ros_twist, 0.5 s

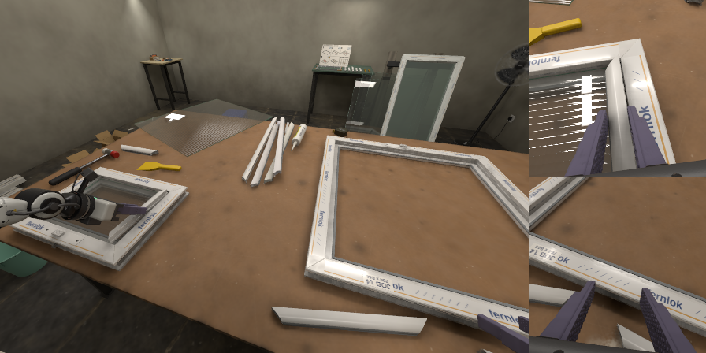R 406 -369 126, 69 18 -71, 25 -97 0, 64. L 473 575 68, 66 -1 -75, -1 -100 0, 29. Base. Head 17 38. Camera 153 26 573, 75 23 -61, 30 -96 0

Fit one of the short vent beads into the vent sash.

right_twist: {linear: {x: 0.000, y: 0.000, z: 0.000}, angular: {x: 0.00, y: 0.00, z: 0.00}}
right_gripper: {position: 0.064}
left_twist: {linear: {x: 0.012, y: -0.008, z: -0.013}, angular: {x: -0.01, y: -0.07, z: -0.01}}
left_gripper: {position: 0.000}
cmd_vel: {linear: {x: 0.000, y: 0.000}, angular: {z: 0.000}}
head: {pan: 0.00, tilt: 0.00}
